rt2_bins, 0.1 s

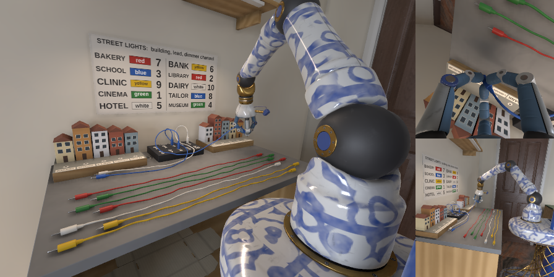R 569 -291 91, 12 -24 -96, 13 96 -23, 8, tips 0 -11 140, 12 5 132, -11 5 132. Base. Camera -44 341 279, 80 -55 -25, -56 -83 4

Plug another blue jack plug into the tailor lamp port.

0 134 125 136 134 119 108 255 128 128 128 128 128 128 128 128 128 128 128 128
